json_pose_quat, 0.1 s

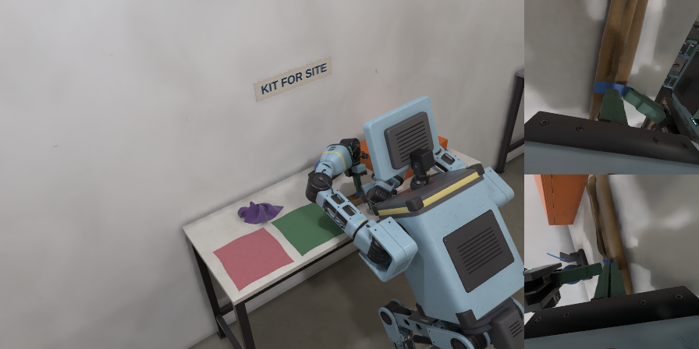R 443 25 40, 76 -29 -58, -61 0 -79, 1. L 487 21 47, -35 4 -94, -94 2 35, 0. Base. Camera -668 1016 1213, 75 -34 -56, -49 -86 -13
{"right": {"position": [0.443, 0.025, 0.040], "rotation": [0.214, -0.580, 0.675, -0.402], "gripper": 0.001}, "left": {"position": [0.487, 0.021, 0.047], "rotation": [0.112, 0.686, -0.706, -0.137], "gripper": 0.000}, "base": [0.000, 0.000, 0.000]}

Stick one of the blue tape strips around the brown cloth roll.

{"right": {"gripper": 0.000}, "left": {"position": [0.484, 0.021, 0.043]}}
